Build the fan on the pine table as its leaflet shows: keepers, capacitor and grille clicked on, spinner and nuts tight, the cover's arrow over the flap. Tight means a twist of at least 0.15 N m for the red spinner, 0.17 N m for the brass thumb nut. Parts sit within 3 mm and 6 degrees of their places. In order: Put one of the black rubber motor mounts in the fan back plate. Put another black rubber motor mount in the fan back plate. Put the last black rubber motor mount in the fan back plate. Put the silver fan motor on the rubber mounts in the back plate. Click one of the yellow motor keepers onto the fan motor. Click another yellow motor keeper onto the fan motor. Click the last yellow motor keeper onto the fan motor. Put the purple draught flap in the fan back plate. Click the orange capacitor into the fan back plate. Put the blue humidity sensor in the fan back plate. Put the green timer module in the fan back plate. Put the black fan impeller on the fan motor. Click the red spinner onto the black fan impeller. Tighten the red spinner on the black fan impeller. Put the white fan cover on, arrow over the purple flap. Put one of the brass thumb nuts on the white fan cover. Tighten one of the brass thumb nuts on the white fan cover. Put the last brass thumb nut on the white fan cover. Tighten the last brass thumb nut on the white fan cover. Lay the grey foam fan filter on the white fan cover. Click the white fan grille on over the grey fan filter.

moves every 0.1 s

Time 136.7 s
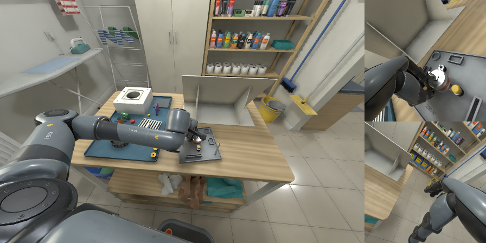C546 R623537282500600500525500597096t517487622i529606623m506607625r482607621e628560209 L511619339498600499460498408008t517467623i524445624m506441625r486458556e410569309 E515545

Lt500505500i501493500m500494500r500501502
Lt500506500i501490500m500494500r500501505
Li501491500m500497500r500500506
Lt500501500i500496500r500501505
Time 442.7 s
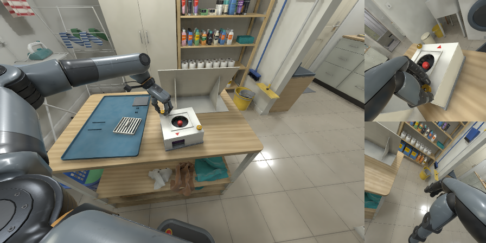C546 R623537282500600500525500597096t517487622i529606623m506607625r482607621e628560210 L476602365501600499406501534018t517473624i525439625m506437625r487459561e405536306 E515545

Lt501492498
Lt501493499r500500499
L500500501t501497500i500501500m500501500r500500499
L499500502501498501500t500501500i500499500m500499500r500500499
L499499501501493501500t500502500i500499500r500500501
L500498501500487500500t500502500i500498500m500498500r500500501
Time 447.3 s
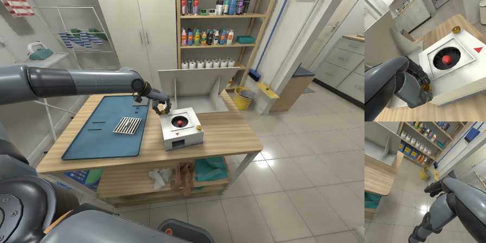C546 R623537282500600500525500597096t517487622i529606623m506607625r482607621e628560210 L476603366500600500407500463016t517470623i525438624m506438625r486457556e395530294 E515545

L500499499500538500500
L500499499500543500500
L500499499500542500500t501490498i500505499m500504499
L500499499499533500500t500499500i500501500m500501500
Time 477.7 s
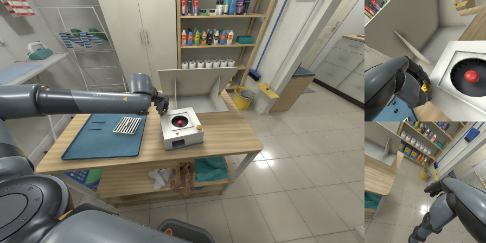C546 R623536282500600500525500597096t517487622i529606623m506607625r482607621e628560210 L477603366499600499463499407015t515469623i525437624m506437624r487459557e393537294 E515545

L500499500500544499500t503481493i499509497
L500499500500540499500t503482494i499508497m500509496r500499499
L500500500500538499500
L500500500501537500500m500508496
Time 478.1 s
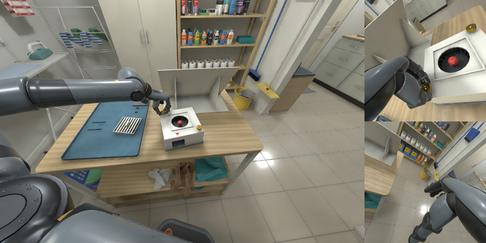C546 R623536282500600500525500597096t517487622i529606623m506607625r482607621e628560210 L476603366500600499421500439015t516470623i525437624m506438624r486458556e392536292 E515545

L500499500501538500500t503481494
L500499499500539500500t503480493i499510497m500509496
L500499499499543500500t502479493m500510496
L500499499499545500500t502482495i499509498m500509497
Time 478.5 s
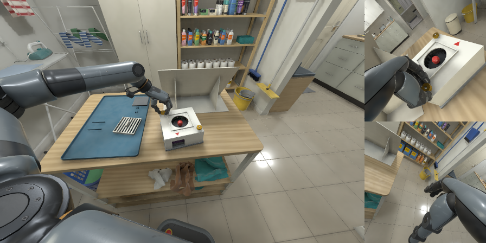C546 R623536282500600500525500597096t517487622i529606623m506607625r482607621e628560210 L476603366500600500400500502015t516469623i525437624m506438624r486458556e397539298 E515545

L501499499500537500500t501494499i500503499m500503499
L501499499500525501500t500501500i500499500m500499500
L500498499499507501500i500498500m500498500
L500497499499489501500t500501500i500497500m500497500
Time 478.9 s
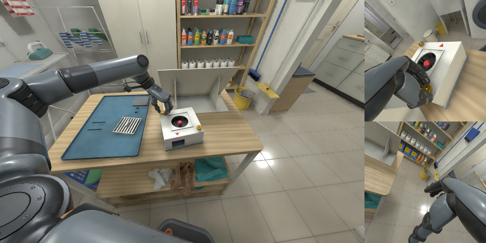C546 R623536282500600500525500597096t517487622i529606623m506607625r482607621e628560210 L476602366500600500404500527020t516473623i525436624m506436624r486458556e402543305 E515545

L500498499500471501500t500501500i500497500m500497500
L500499499500459501500t500502499i500497500m500496500
L499500499500456500500
L500500499500458500500
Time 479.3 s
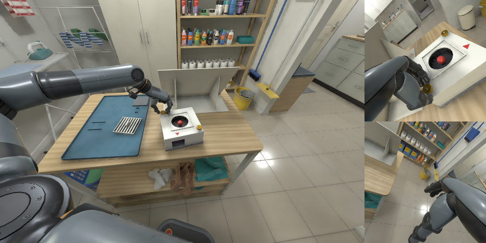C546 R623536282500600500525500597096t517487622i529606623m506607625r482607621e628560210 L476602366499600500403499477025t516474623i525433624m506433624r486458556e395538296 E515545

L501501500500460500500t501501500i500499500m500499500r500501503
L501501500501461500500t501501501i500498500m500498500r500501505
L501500500501461500500r500501505
L500500500501460500500t500501501r500501506e499500499
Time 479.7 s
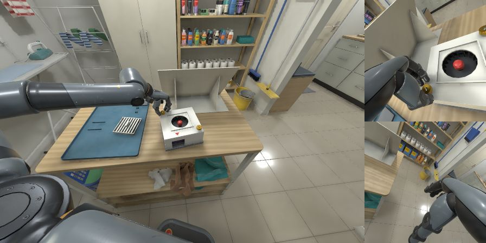C546 R623536282500600500525500597096t517487622i529606623m506607625r482607621e628560210 L477602366500600499438499421028t517476623i526431624m506431624r487459561e391537291 E515545

L500501500501457500500r500501505
L501500501501455500500r500501505
L500500502501453500500
L500500502500452500500
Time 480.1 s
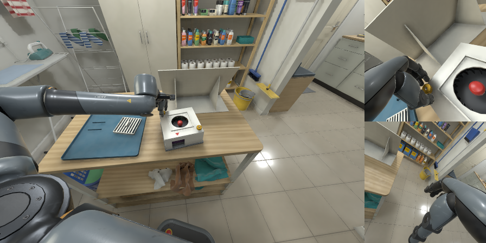C546 R623537282500600500525500597096t517487622i529606623m506607625r482607621e628560210 L477602366501600500493500400029t516476624i526431624m506430624r487460566e395540297 E515545

L500500501500452501500t500497500i500501500m500501500e528507531
L500501500500452501500t500494500i500503500m500504500
L500501501500454501500
L499501501499463501500t500495500i500503500m500504500
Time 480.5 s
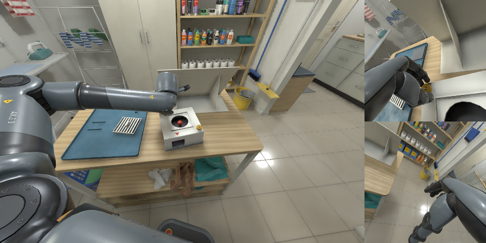C546 R623536282500600500525500597096t517487622i529606623m506607625r482607621e628560210 L477602366501600500565499424022t516472624i525433624m506434624r487460567e407543309 E515545

L499501500499473502500t501500500i500503501m500504501
L499501500500486502500i500503501m500504501
L500501500500497501500t502499500i500502500m500501500
Lt503488497i500504498m500503498r500500499
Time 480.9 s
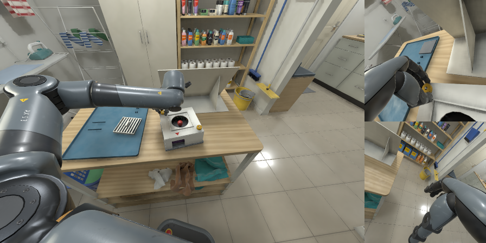C546 R623536282500600500525500597096t517487622i529606623m506607625r482607621e628560210 L476602366500600500577500437019t515472624i525436625m506437625r487460567e412545313 E515545

Lt504478494i499508497m500507496r500500497
Lt504474491i499510496m500510495
Lr500500497
L499500501500501500500t503477492i499511497m500510496r500500497
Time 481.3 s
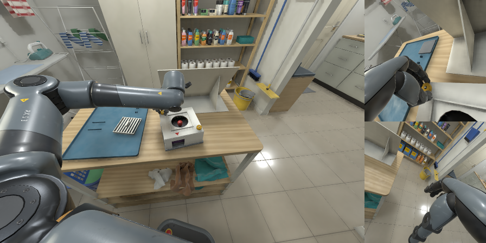C546 R623536282500600500525500597096t517487622i529606623m506607625r482607621e628560210 L477602366500600500577500436015t516469623i525436624m506437624r487460563e412545313 E515545

L499500501500505500500t503478492r500500497
L500500501500512500500i499510497r500500497
L500500501500525500500t503480493r500500497e482492487
L500500501500538500500t503481494i499509497m500509497
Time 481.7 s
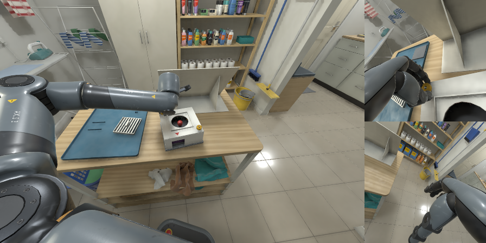C546 R623536282500600500525500597096t517487622i529606623m506607625r482607621e628560210 L477602366500600500557500417015t515469623i525437624m506437624r487460560e408544310 E515545

L500500501500544500500t503482494i499508498m500508497r500499498
L500500500501546500500r500499498
L500500500501546500500t502483495i499507498m500507497
L500500501500546500500r500499499
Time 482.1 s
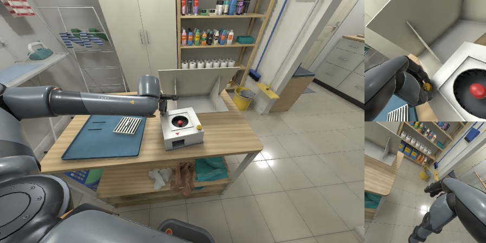C546 R623536282500600500525500597096t517487622i529606623m506607625r482607621e628560210 L477603366499600500492500400016t516469623i525436624m506437624r487459557e396541299 E515545

L500500500500546500500t501484495e484488477
L500500500500546499500i500506498m500506498r500499499
L500500500500543499500r500499499
L500500500500539499500
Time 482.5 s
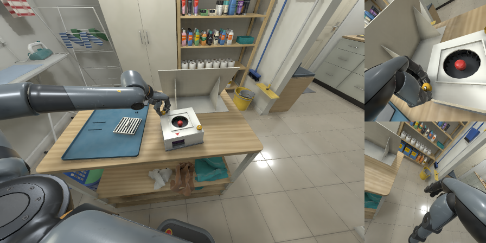C546 R623537282500600500525500597096t517487622i529606623m506607625r482607621e628560210 L476603366500600500432500427016t515469623i525436624m506437624r486458556e392537291 E515545

L501499500500534500500m500507497
L501499500500528500500i499507498
L501499500500518499500t502483495
L502499499500508500500
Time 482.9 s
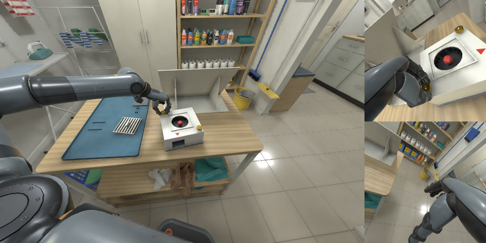C546 R623537282500600500525500597096t517487622i529606623m506607625r482607621e628560210 L476603366501600500411501454016t515469623i525436624m506437624r486457556e393536293 E515545

hold
hold
L501499499500508500500
L501499500500518500500
